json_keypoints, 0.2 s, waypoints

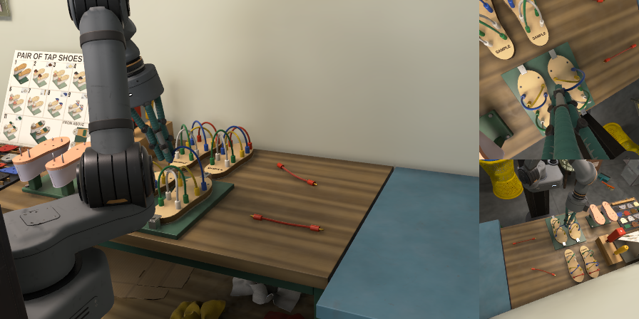R 544 66 117, 16 -21 -97, 26 -93 24, 14. Base. Camera -460 -629 598, 82 42 -39, 43 -90 -6
{"arm": {"points": [525.3, 90.7, 233.1, 540.0, 81.9, 113.1, 548.9, 50.2, 121.3]}, "base": [0.0, 0.0, 0.000]}

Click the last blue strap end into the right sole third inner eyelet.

{"arm": {"points": [513.8, 113.4, 198.7, 534.1, 69.5, 88.5, 539.8, 52.8, 98.0]}, "base": [0.0, 0.1, 0.000]}
